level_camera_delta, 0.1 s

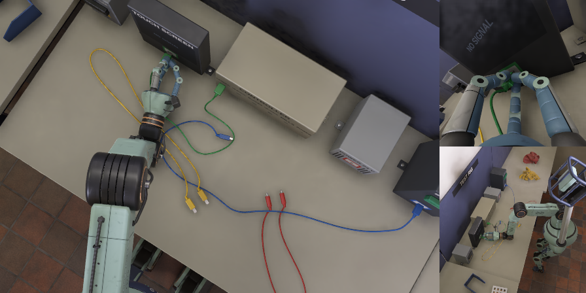R -135 1134 355, 23 2 97, 34 94 -10, 4, tips 0 -13 147, 6 2 145, -5 10 146. Base. Camera 1184, 0 99 11, 100 0 0

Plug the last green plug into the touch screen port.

R499500499500500500508t500497499i508505501m493500500 B500500500
